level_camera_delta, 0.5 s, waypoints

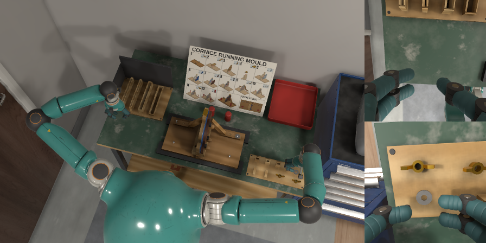R 480 1682 560, 0 100 1, -96 0 27, 30, tips 0 -24 130, 12 23 131, -12 23 131. L -346 1541 787, 0 100 0, 96 0 -26, 28, tips 0 23 146, 12 -22 147, -12 -22 147. Base. Camera 1718, -3 90 44, 100 3 0

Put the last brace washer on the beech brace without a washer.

R501520499500500500494t500502499i500498499m500499499 L500499500500500500499t500500500i500500500m500500500 B500500500
